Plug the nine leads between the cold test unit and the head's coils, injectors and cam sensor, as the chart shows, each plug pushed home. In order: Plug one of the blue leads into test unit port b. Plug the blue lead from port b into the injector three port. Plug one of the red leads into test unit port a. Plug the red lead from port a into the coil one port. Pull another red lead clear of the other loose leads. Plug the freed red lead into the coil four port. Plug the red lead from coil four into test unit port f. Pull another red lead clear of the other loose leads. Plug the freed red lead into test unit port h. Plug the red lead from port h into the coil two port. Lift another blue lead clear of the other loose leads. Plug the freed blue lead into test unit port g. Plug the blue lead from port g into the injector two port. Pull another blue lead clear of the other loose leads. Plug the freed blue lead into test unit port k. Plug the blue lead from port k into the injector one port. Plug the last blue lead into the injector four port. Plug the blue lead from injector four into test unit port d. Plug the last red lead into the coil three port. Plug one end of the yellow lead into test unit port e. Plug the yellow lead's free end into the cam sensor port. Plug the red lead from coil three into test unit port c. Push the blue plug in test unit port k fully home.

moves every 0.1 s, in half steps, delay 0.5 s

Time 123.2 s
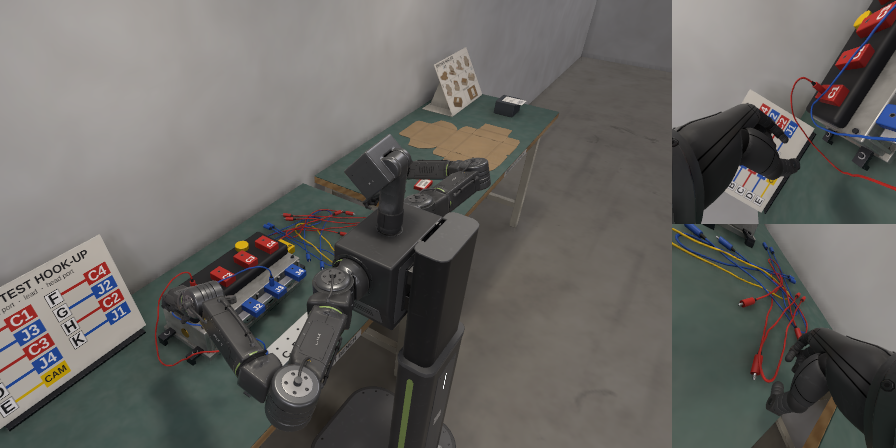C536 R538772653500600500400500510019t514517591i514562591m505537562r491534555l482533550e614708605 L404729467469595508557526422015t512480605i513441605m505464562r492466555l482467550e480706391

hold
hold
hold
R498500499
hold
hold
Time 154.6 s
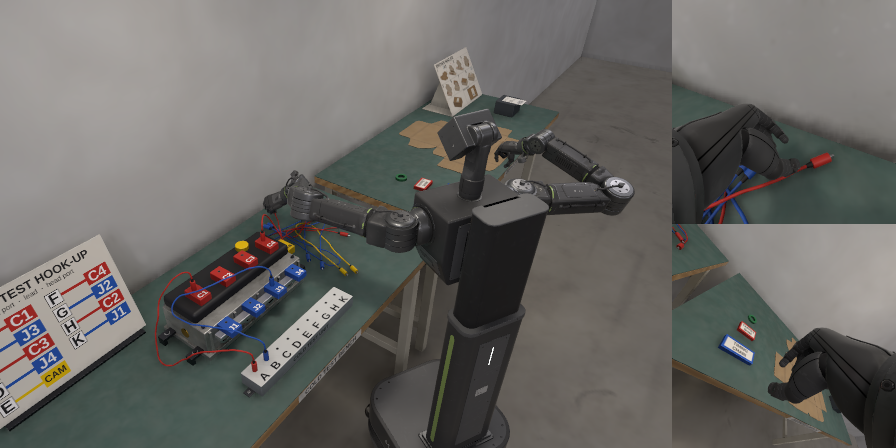C536 R655729666498595532434475571014t512520605i513559605m506537563r492534555l482533550e715711578 L438774655487584552597500524015t512480605i513441605m505464562r492466555l482467550e478713567

L507538542514500504500
L504540535512500503500
L500538523
L498536515
L496534510
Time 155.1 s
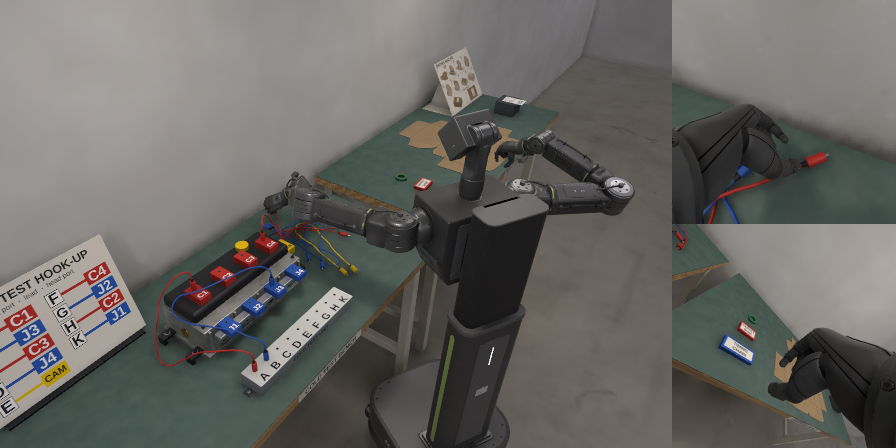C536 R655729666498595532434475571014t512520605i513559605m506537563r492534555l482533550e715711578 L438777659486582555597500524015t512480605i513441605m505464562r492466555l482467550e480716570

L499524506502500501500
hold
hold
Lt499498500i499503500
Lt499495500i500505500
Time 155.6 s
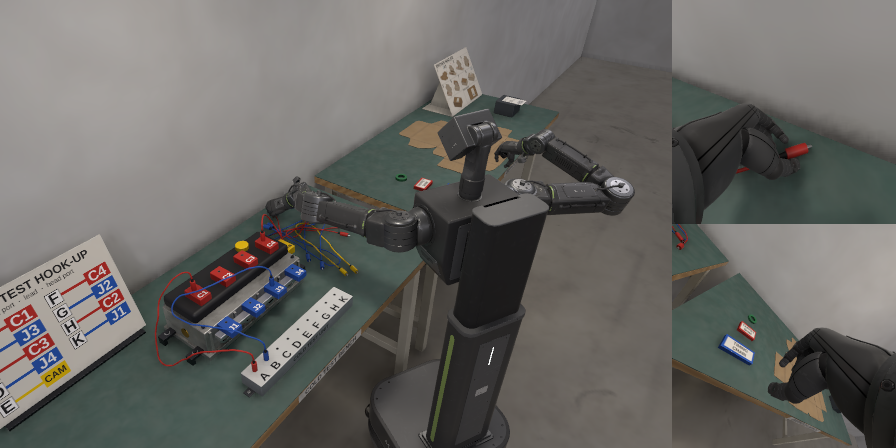C536 R655729666498595532434475571014t512520605i513559605m506537563r492534555l482533550e715711578 L439785665486579559597500524015t512480605i513441605m505464562r492466555l482467550e486723576

hold
Lt499495500i500506500
Lt499495500i500506500
Li500507500
Lt499495500i500508499
Lt499495500i500510499
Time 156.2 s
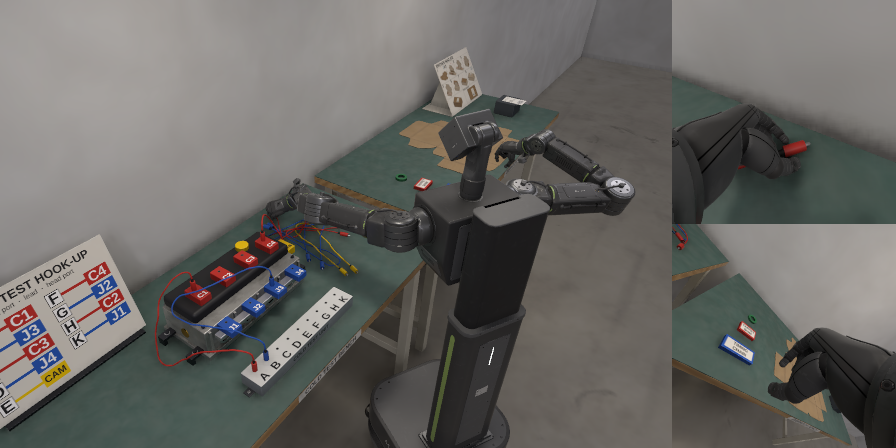C536 R655729666498595532434475571014t512520605i513559605m506537563r492534555l482533550e715711578 L438785665485579560597500524011t514477605i513443606m505464562r492466555l482467550e487724577

Lt499497500i500508499
Lt500492497i502512496r500500499l500500499
Lt501484493i503520492m500500498r500500497l500500498
Lt502477490i504526488m500500497
Lt502477490i504524489l501500498
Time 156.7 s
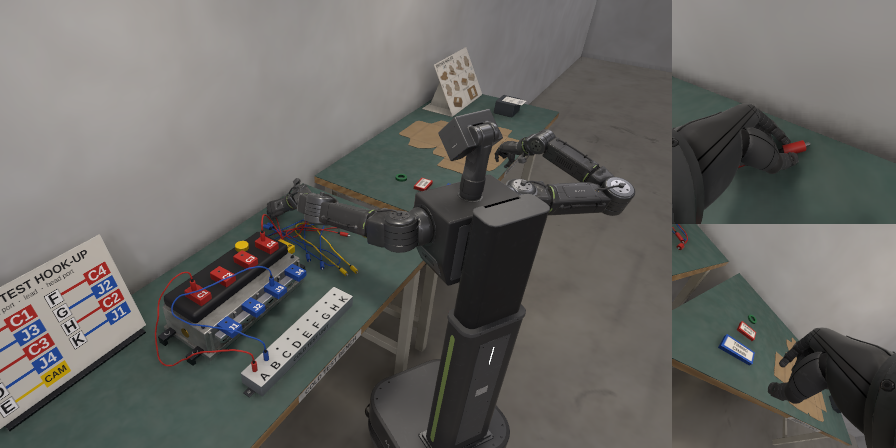C536 R655729666498595532434475571014t512520605i513559605m506537563r492534555l482533550e715711578 L438785665484578560597501524003t513471605i513447607m505464562r492466555l482467550e487724577

Lt502477490i505524489m500500497r500500498l501500498
Lr500500498
hold
Lm500500497r500500498l500500498
hold
